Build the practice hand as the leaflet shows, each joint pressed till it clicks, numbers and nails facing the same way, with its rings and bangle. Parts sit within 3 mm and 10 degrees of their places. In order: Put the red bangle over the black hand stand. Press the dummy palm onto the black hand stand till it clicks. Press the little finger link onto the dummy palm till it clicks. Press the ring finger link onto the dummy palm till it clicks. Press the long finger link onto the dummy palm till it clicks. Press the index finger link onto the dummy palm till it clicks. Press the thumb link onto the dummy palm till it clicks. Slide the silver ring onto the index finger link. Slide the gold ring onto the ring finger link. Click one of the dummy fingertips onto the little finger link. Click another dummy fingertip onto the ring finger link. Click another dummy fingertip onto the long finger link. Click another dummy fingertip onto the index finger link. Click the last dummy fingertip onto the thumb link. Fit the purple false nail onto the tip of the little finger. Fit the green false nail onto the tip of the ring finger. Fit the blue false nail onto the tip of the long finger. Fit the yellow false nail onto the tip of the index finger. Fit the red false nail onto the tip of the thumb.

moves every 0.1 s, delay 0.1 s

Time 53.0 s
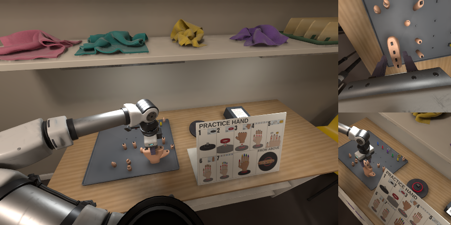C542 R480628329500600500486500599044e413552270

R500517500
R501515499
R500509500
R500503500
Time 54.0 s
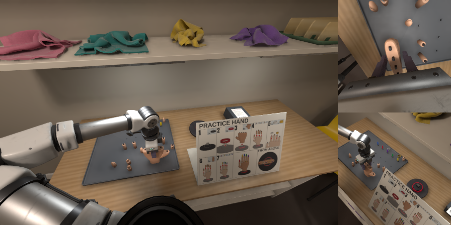C542 R480635329500600500486500599041e413556272

hold
hold
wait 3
R500492500
R500486500
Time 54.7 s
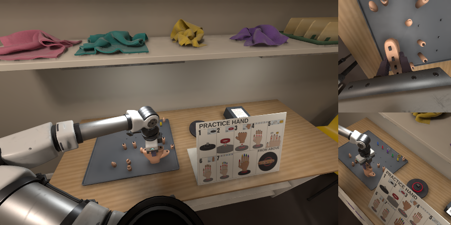C542 R480635329500600500486500599027e413555272

R500488500
R500494501500501500500
R503490504500507500500
R506482507500515500500
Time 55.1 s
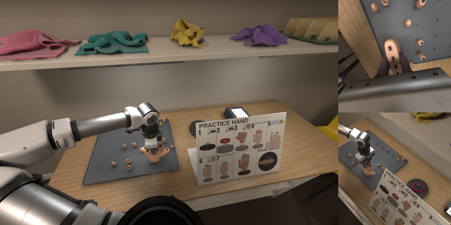C542 R480631329500600500487500599027e413553272

R510480512500525500500e504501514
R514482516500533500500e505505520
R515483517500537500500e507505523
R515483517500537500500
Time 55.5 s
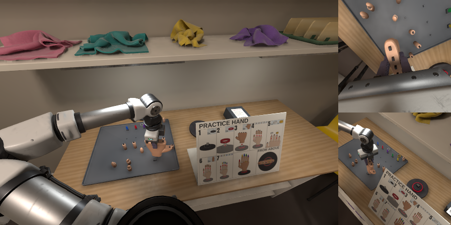C542 R485623334500600500527500596027e416554279

R515485518500537500500
R516489519501537500500
R517494520501537500500
R518498521500537500500
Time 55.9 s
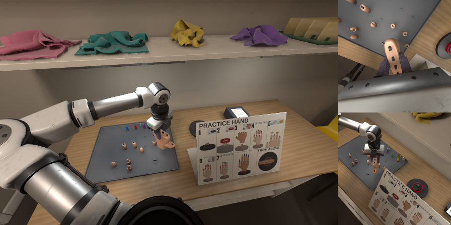C542 R491618341500600500568500573027e419555287

R519500521500537500500
R519500521500537499500
R518500521500537499500
R518500522500537500500
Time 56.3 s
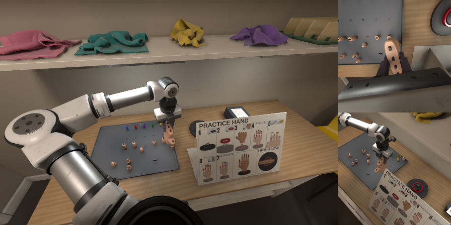C542 R500617351500600499598500521027e426560301

R518501522501537500500
R519501521501537500500e518511523
R519501521500537500500
R519502521500537500500
